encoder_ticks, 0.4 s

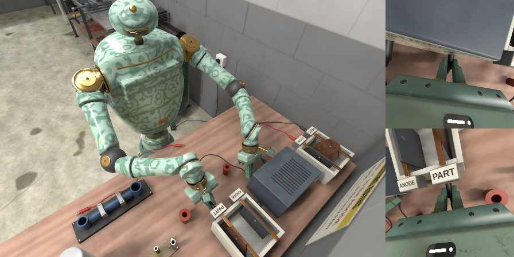R joints 63 16 -53 76 70 -97 -105, 624 -91 88, 44 15 -89, 0 -99 -16, 13. L joints 61 25 -59 75 74 -80 -113, 626 140 46, 43 -23 -87, 0 -97 25, 13. Torso joints 398. Base. Camera 801 -319 842, -51 41 -76, 62 79 0
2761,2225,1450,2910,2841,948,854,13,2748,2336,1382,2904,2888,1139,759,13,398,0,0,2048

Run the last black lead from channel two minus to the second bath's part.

2770,2212,1451,2868,2810,988,826,0,2751,2329,1384,2887,2893,1147,741,0,399,0,0,2048
